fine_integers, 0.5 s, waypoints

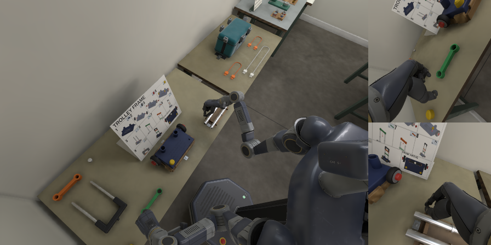R 501 -299 69, -2 36 -93, 100 -1 -3, 0, tips 14 38 123, 19 49 125, 7 44 68, -10 41 61, -22 40 55. L 409 371 81, 15 21 -97, -91 41 -6, 27, tips 15 -18 124, 15 -76 126, 6 -43 74, -10 -40 66, -22 -39 60. Base. Camera 345 329 1016, 21 -45 -87, -81 -57 10
50149,-29858,6853,-20300,-19902,-3426,0,1391,3802,12318,1881,4887,12493,654,4364,6826,-1033,4118,6067,-2165,3979,5485,40871,37121,8061,-15870,24252,1321,2714,1478,-1756,12416,1522,-7598,12559,603,-4342,7425,-1000,-3977,6584,-2152,-3893,5952,0,0,0

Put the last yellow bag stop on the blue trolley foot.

50156,-29867,6830,-20302,-19904,-3421,0,1502,4158,12286,1834,5090,12444,651,4362,6840,-1051,4136,6059,-2062,3976,5549,39115,46715,6373,-13274,22455,3865,2732,1488,-1683,12420,1516,-7579,12556,576,-4372,7354,-1010,-4060,6495,-2130,-3889,5959,2,9,4
